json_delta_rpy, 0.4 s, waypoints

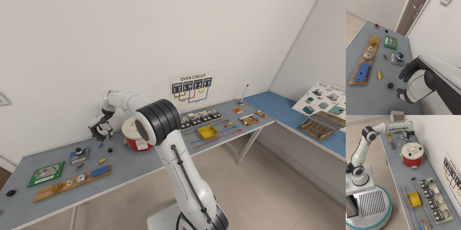R 637 326 117, -9 -6 -99, 40 91 -10, 33, tips 21 39 176, 34 93 178, 9 93 178, -14 57 93, -30 56 85. Camera 22 125 682, 73 -30 -61, -38 -92 0

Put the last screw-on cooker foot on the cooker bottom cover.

{"arm": {"position": {"x": -6.8, "y": 10.2, "z": -69.9}, "rotation": {"roll": 3.7, "pitch": -4.9, "yaw": 11.2}, "thumb": {"thumb_x": 0.0, "thumb_y": 0.1, "thumb_z": 0.0}, "middle": {"middle_x": -0.4, "middle_y": 0.4, "middle_z": -0.5}, "ring": {"ring_x": -0.1, "ring_y": 0.1, "ring_z": -0.1}, "little": {"little_x": 0.3, "little_y": 0.0, "little_z": 0.2}}}
